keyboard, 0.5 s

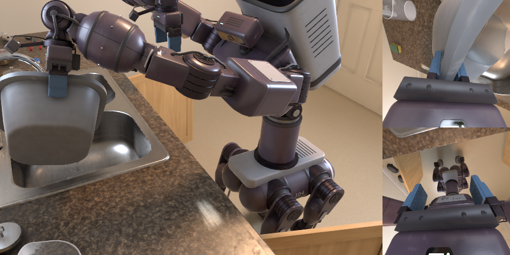R -73 389 1118, 0 100 0, -44 0 90, 94. L -317 392 779, -6 87 -49, -39 43 82, 23. Camera 671, 0 53 85, 100 0 0

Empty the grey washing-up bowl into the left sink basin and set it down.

L> a4 r1 w9 k2 l1 x23
